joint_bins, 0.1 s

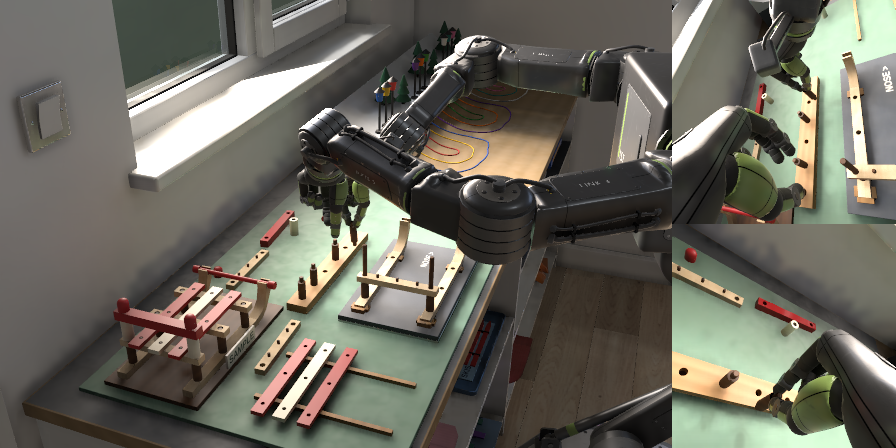R joints 91 26 -103 91 -127 83 -77, 573 -125 91, 0 1 -100, 87 -50 0, 0, tips 14 36 124, 16 54 126, 6 43 67, -10 40 60, -21 39 54. L joints 87 26 -79 67 106 -68 -38, 579 66 180, -1 1 -100, -24 97 1, 29, tips 15 -25 124, 24 -69 126, 7 -69 125, -10 -41 65, -22 -39 59. Torso joints 335. Base. Camera 405 1185 763, 13 -88 -46, -99 -14 -2

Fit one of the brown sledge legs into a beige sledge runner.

129 128 128 141 128 137 138 1 128 128 128 128 128 128 128 128 128 128 128 128 128 128 127 129 122 127 116 123 132 136 79 128 128 128 128 128 128 128 128 128 128 128 128 128 128 128 128 128 128 128
